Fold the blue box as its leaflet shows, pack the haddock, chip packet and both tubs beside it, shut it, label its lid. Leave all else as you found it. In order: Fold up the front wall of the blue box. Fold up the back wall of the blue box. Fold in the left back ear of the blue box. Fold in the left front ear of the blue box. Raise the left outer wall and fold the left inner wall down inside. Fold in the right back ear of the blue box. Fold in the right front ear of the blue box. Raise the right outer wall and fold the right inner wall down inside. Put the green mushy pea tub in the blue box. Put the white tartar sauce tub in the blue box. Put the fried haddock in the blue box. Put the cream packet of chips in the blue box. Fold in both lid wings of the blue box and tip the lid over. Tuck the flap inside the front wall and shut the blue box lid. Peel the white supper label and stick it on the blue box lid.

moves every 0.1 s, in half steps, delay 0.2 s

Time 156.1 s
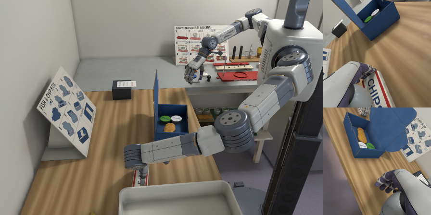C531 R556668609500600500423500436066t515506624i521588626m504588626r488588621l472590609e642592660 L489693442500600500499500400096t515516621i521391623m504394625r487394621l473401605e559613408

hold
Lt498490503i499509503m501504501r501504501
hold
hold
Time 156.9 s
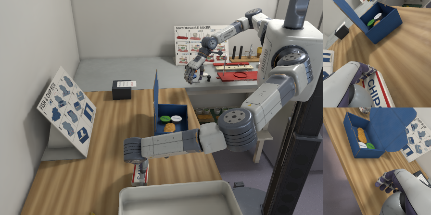C531 R555668609500600500423500436066t515506624i521588626m504588626r488588621l472590609e642592660 L489685442500600500499500400096t514518621i521393624m504395626r488395621l473400605e561608404

L589468559
L598488567
L594498576502502499500
L587500586e520486484
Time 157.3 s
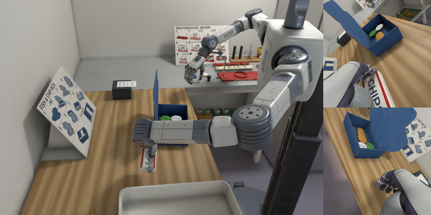C531 R556668609499600500423500436066t515506624i521588626m504588626r488588621l472590609e642592660 L502673450499600500498500400096t514517621i522392623m504395626r488395621l473400605e571602395

L575500599e505494496
L561500608500502500500e485500510
L546500614e468508524
L533502617e452510536
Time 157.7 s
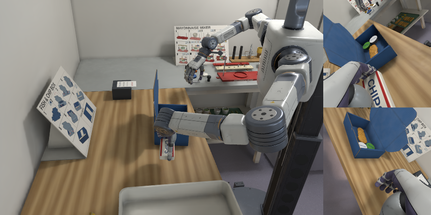C531 R556668609499600500423500436066t515506624i521588626m504588626r488588621l472590609e642592660 L518673467500600500497500400096t514517621i522392623m504395626r488395621l473400605e573601393

L525502621e442512546
L524502619e439512555
L524502619
L525500621
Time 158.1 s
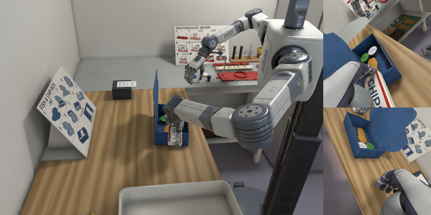C531 R556668609500600500423500436066t515506624i521588626m504588626r488588621l472590609e642592660 L525674490500600500497500400096t514517621i522392623m504395626r488395621l473400605e562603402

L522512610
L517530594t500488503i499506502m500503500
L512556562e469528554
L505574529e485532535
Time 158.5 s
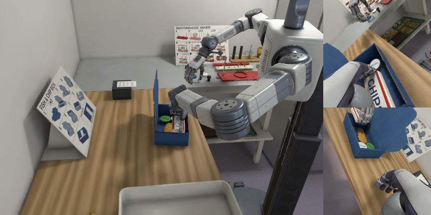C531 R556668609499600500423500436066t515506624i521588626m504588626r488588621l472590609e642592660 L529675512500600500496500400096t514517621i522392623m504395626r488395621l473400605e551607416

L502574506t499491502i499508503m501505501r500505502
L500562497
L494540499
L487526500t497492501i499510503r501504501
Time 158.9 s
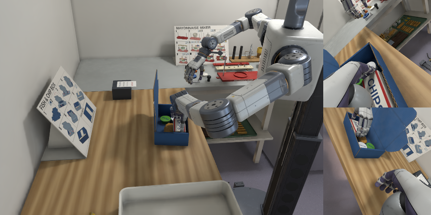C531 R556668609500600500423500436066t515506624i521588626m504588626r488588621l472590609e642592660 L530689518500600500497500400096t516515622i521390623m504393625r487394621l473400605e549614421

L477514500
L472512500
L475510497t495493501r500505502
hold
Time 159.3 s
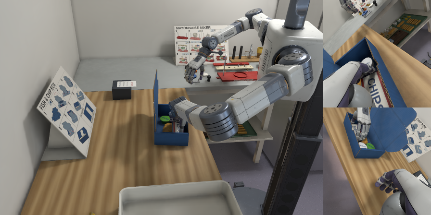C531 R556668609499600500423499436066t515506624i521588626m504588626r488588621l472590609e642592660 L528693519499600501496501400096t517514622i521392623m505393625r488393621l473400605e549616422

L492508496
hold
hold
L497502500500500500500
hold
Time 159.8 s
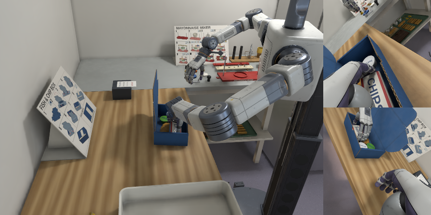C531 R556668609499600500423500436066t515506624i521588626m504588626r488588621l472590609e642592660 L526693519499600501496501400096t515514621i521392623m505393626r488393622l473400605e549616423

L497502500
hold
hold
L500500500500500500500
hold
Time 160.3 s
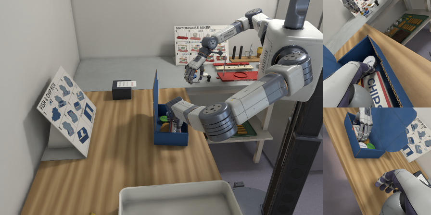C531 R556668609499600500423500436066t515506624i521588626m504588626r488588621l472590609e642592660 L526693519499600502496502400096t515514621i521392623m505393626r488393622l473400605e549616423

hold
Lt498493502i500507503m500506501
L500500500
hold
hold
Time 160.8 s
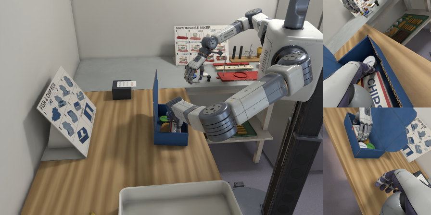C531 R556668609499600500423500436066t515506624i521588626m504588626r488588621l472590609e642592660 L526693519499600502496502400096t514515621i521392623m504394626r488393622l473400605e549616422

hold
Lt500493502i500505502m500504500r500503501
Lt500497501i500502501m500502500r500501500l500499500
Lt500501500i500499500m500499500r500499500
Lt499503498i500498499m500497499r500497499l500498499
Lt499504497i500493496m500495497r500496497l500496498
Lt500505496i500494496m500494496r500494496l500491494
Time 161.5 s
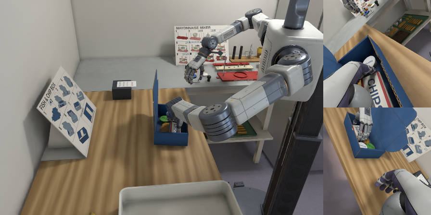C531 R556668609499600500423500436066t515506624i521588626m504588626r488588621l472590609e642592660 L526692519499600502496502400096t514518621i521391623m504393626r488392622l472400604e549616422

Lt501503498i500496497l500493495
Lt501500500i500500499
Lt501498500r500499499l499496497
Lt500498500l499497498
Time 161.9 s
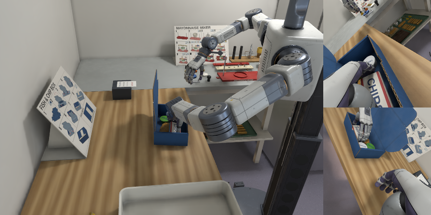C531 R556668609499600500423500436066t515506624i521588626m504588626r488588621l472590609e642592660 L526693519499600502496502400096t514523618i521386619m504387622r488386618l473394601e549616422

hold
L499502498
L497502497496500498500l499496497
L497482497
L497450500
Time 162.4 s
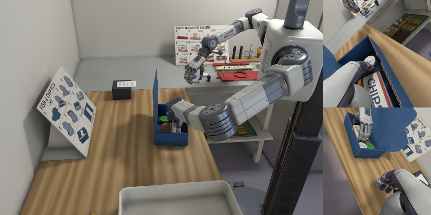C531 R556668609499600500423500436066t515506624i521588626m504588626r488588621l472590609e642592660 L526693519499600502496502400096t515520618i521387619m504386621r487386617l473393600e549616423

L502418499500496497500
R499500498 L507398499501494494500l499496497
R499498496499502498500 L526410500502482483500e502456478
L544432503505468471500
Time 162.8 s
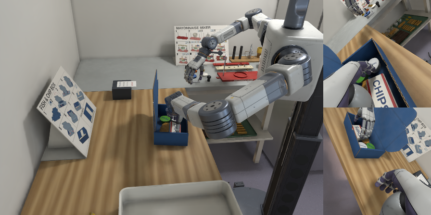C531 R556668609499600500423500436066t515506624i521588626m504588626r488588621l472590609e642592660 L526682518501600500498500400096t515520618i521387619m504386621r487386617l472392600e549610420

R497498497499502498500 L558456502504456461500
R497500497 L561468502506454459500
R497500497 L545482502505466471500
L521492501503482485500
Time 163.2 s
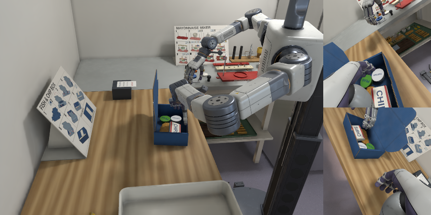C531 R555667608500600499423500437066t515506624i521588626m504588626r488588621l472590609e641592660 L535669519519598505519501402096t515520618i521387619m504386621r487386617l472390598e551605415

hold
hold
hold
hold
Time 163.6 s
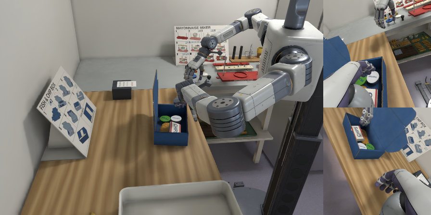C531 R555667608500600499423500437066t515506624i521588626m504588626r488588621l472590609e641592660 L539667519528595509531500405096t515520618i521387619m504386621r487386617l472390598e552605413

hold
Lt510492504i500496499m500498499
Lt542468503i502489494m500492498r499496499l499497498
Lt561435489i504478485m500475492r498487494l496493495
Lt548411467i505476481m500469487r497480490l493493494
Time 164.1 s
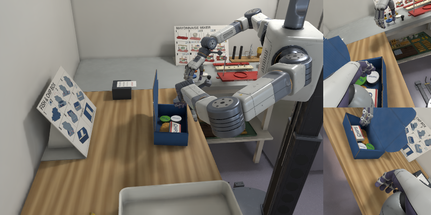C531 R555668608500600499423500437066t515506624i521588626m504588626r488588621l472590609e641592660 L539667519528595509531500405096t521516621i522384619m504385621r487386617l472390598e552605413

Lt503407454m500473484r496480488l491493492
Lt483438466m500485488r497486489l492492491
Lt478470484i500497496r498490491
Lt487491497r499494493
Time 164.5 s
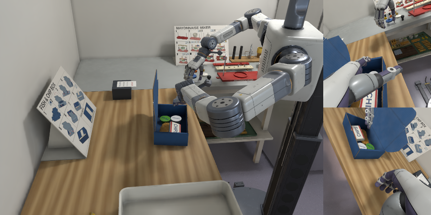C531 R555668608500600499423500437066t515506624i521588626m504588626r488588621l472590609e641592660 L539667519528595509531500405044t576414583i527359600m504351606r484363606l464383593e552605413

Lt492496498
Rt510506501i500506499m500502500 Ll499497497
Rt537525497i501519496m499515501r499508500l499502499 Lt498499499
Rt554550482i503541484m500534498r498521499l497506498 Ll499498497
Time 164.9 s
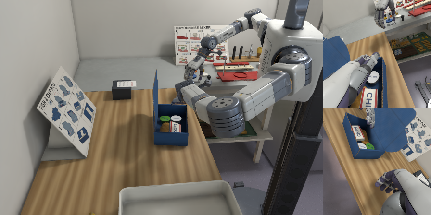C531 R555668608500600499423500437066t516506624i521588626m504588626r488588621l472590609e641592660 L539667519528595509531500405029t556397575i526357597m504347602r482356598l461379588e552605413

Rt544569464i504542479m500550486r497538490l492519490 Ll500499499
Rt506573454i504533478m500547477r496541483l489530480 Ll500501500
Rt484552465i502515487m500525485r497528484 Ll500501501
Rt483525483i501507492m500510491l495514487
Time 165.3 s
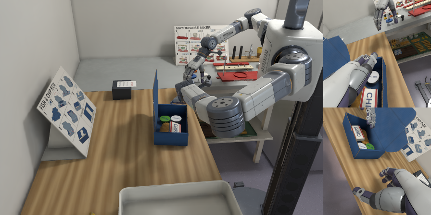C531 R555668608500600499423500437052t576565600i525631608m504632619r485618617l467601604e641592660 L539667519528595509531500405029t556396574i526357597m504347602r482356597l460376584e552605413

Rt491508494i501503496m500506494r499509491
Rt496503499l500501499
Rr500505495l499503497 B501497509
Rr500502498l500501498 B503491525
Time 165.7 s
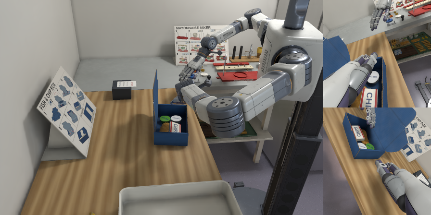C531 R555668608500600499423500437029t557603575i527642597m504652604r483641601l461619590e641592660 L539667519528595509531500405029t555396574i526357597m504347602r482356597l460377585e552605413

Rt499500501 B504485540
R498502501499500498500t500499500 B504483544
Rt500500499l499504495 B503487534
Rt500500499 B501494517
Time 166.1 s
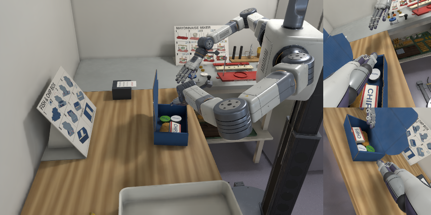C531 R548667604501600499428500431029t556604575i527643597m504653602r482645598l461618591e627592664 L539667515527595512538500408029t555396574i526357597m504347602r482356597l460377585e562605410

hold
hold
hold
hold
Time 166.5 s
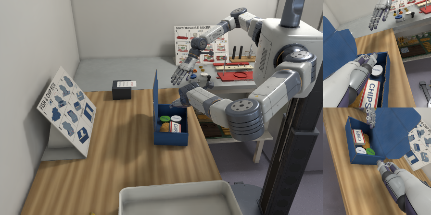C531 R544668603501600499431500428029t555604574i527643597m504653602r482645597l461620589e622592665 L539667513527595513542500409029t555396574i526357597m504347602r482356597l460377585e565605409

hold
hold
hold
R499498496497502500500 L500500497502498499500
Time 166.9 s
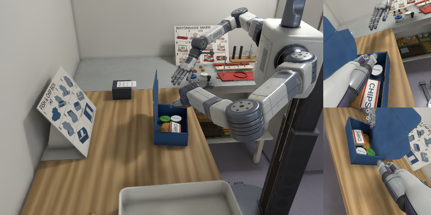C531 R544668603501600499431500428029t555604574i527643597m504653602r482645597l461620589e623592665 L539667513527595513542500409029t555396574i526357597m504347602r482356597l460377585e565605409

R494494477482514491500 L496496485514484492500
R486488457466526484500 L491494473527470483500
R484484441457534478500 L490492465535462480500
R483484437455536480500 L490492462538460480500
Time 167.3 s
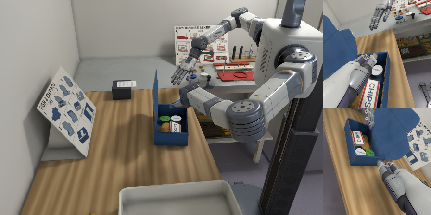C531 R543667600504600492427497432029t555604574i527643597m504653602r482645597l461620589e621592665 L539667512529594519548503412029t555396574i526357597m504347602r482356597l460377585e569607405

R484486439454536478500 L490492462538458480500
R484486441454536478500 L490492465536458478500
R486488442454534478500 L492492468536460478500
R486488442455534480500 L492492468536460478500
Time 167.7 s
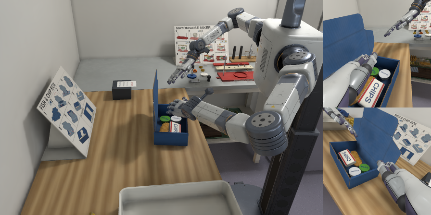C531 R540664587513591460412492453029t555604574i527643597m504653602r482645597l461620588e615593664 L537665505532581550571515431029t555396574i526357597m504347602r482356597l460377585e582610397

R489488445454534481500 L494494467538460480500
R488486450453536484500 L494494467536460478500
R492488465460530489500 L496496473530468483500
R495490478469522494500 L496496480524474486500
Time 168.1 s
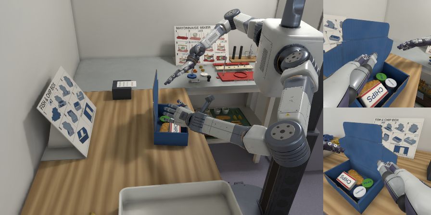C531 R538660574511572432403494477029t555604574i527643597m504653602r482645598l461621588e612596663 L535662500525561576589517457029t555396574i526357597m504347602r482356597l460377585e596616392

R496494485473518496500 L497498484521478488500
R497494487476518496500 L497498487518480488500
R498494488478516498500 L498498488515482490500
R499492493482514499500 L498496488515484493500
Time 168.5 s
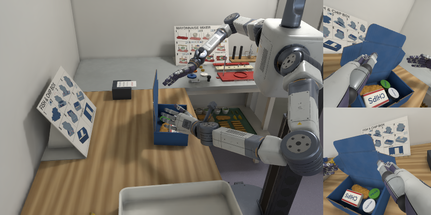C531 R536658569502555417400495494029t555604574i527643597m504653602r482645598l461621588e615603663 L534661496515545588596514476029t555396574i526357597m504347602r482356597l460377585e604621391

R499494496482514499500 L498496488515486493500
R497494497483514501500 L500496490515486493500
R497496497482514499500 L498498491512486493500
R497494497480514501500 L498496491515484493500
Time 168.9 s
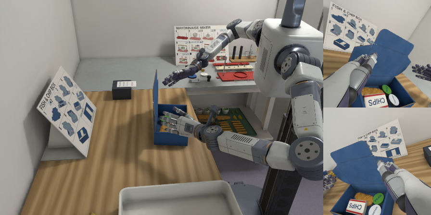C531 R535656568494544411400496504029t555604574i527643597m504653602r482645598l461621588e621612662 L533660494508536593599510488029t555396574i526357597m504347602r482356597l460377585e611626392

R500492500476516502500 L496492488518480493500
R500490503473520504500 L497490484522478492500
R499490506471522505500 L497488484524476491500
R495486507464528506500 L492476483529470495500
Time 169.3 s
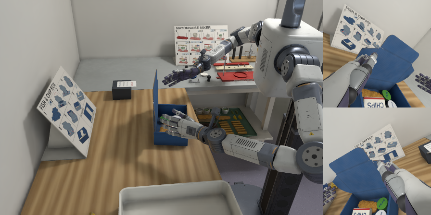C531 R535654567485531406401496515029t555604574i527643597m504653602r482645598l461621588e630625658 L532659492498525597600506501029t555396574i526357597m504347602r482356597l460377585e619632394

R489486509458530505500 L481464482534466498500
R456490512464514503500l500499500 L453466484528478500500e524568552
R419494511477492503500e450564453 L421474492520500502500e455544534
R398492498488478502500l500499500 L404484508508518501500e403518517
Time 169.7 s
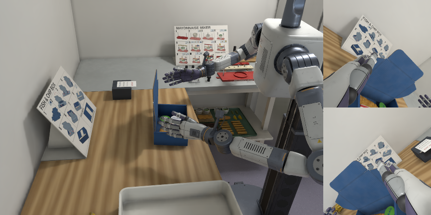C531 R533651569467507406406499533029t555604574i527643597m504653602r482645598l461621588e642645645 L529653489479506598598501521029t555396574i526357597m504347602r482356597l460377585e629645402

R401490479496474498500l499504495 L408486526504526499500e390504514
R420478464500476500500 L431478542502526499500e396494512
R440472458503480500500 L455472552500522500500e409488512
R465478466 L477478539498514501500e441488506
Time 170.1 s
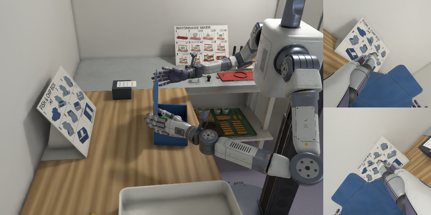C531 R515649567481499402402500519029t555604574i527643597m504653602r482645598l461619590e621648642 L512649491490500600600500510029t555396574i526357597m504347602r482356597l460377585e611647406

R483490485502496499500 L491490518e474490500
Le496496498
R503500500
hold
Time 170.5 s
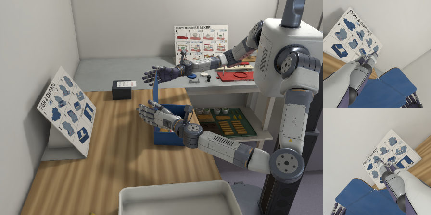C531 R508645562488500401401500512029t555604574i527643597m504653602r482645598l461620588e613646642 L508645497499500600600500501029t555396574i526357597m504347602r482356597l460377585e603645406

L500500500
L498500501
R501500492 L501500507
R503500482 L505500516500496500500
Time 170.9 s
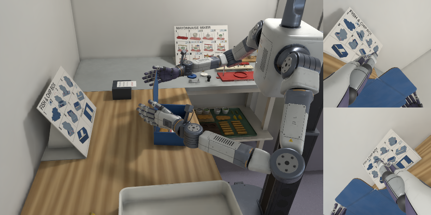C531 R509645562488500401401500512029t555604574i527643597m504653602r482645598l461620588e613646642 L508645497499500600600500501029t555396574i526357597m504347602r482356597l460377585e603645406

R511500476500508500500 L510500522500486500500
R520500477500516500500 L514500524500474500500
R529500472500526500500l499502497 L520500525500466500500
R530498468498534501500l499502496 L524498530500464500500
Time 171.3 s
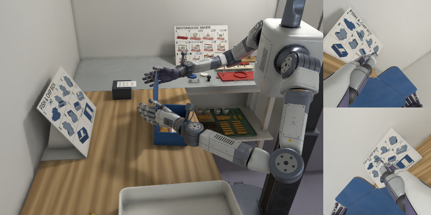C531 R510645559485500401401500515029t555604574i527643597m504653602r482645598l461621588e614646642 L509645500493500600600500507029t555396574i526357597m504347602r482356597l460377585e604646406

R529498456498540501500 L523498538502462499500
R524498450497542500500l500502496 L522498546503464500500l501501501
R518496442492538499500l500501497 L519494552512468498500
R514492440480532498500l500501496 L513490551520474496500
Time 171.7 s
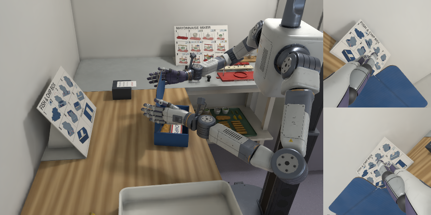C531 R514645554462501408408499538029t555604574i527643597m504653602r482645598l460622586e614644644 L512645505468501595595500532029t555396574i526357597m504347602r482356597l460377584e604647407

R511486447473518499500 L512486544525484496500
R512482454472506500500 L516484539526496497500r500499500l500502503
R506488472479500499500l499502496 L511488527519502498500l500503504
Rl500499502 Lr500501501l500504505
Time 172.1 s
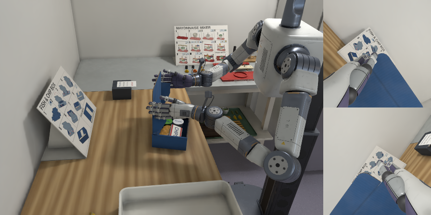C531 R516643544445491417416506554029t555604574i527643597m504653602r482645598l460623583e613655633 L515643513453491588588494546029t555396574i526357597m504347602r482355596l460374581e606657418

Lr500501501
Rl499495507 Ll500506507
Rl499492509 Lr500503503l500506507
Rr499498502l499492510 Lr500504504l500507508
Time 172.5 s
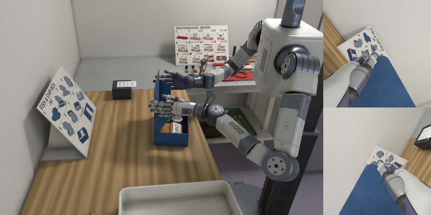C531 R517642543444487418417509555029t555604574i527643597m504653602r483646596l460627578e613656632 L515642515453487587588491547029t555396574i526357597m504347602r482353595l460373580e607658420

Rr499498502l499494508 Lr500504504l500507508
Rl499494508 Lr500503504l500507509
R501498492r499499501l499492510 Lr500502503
Lr500503504l501508509
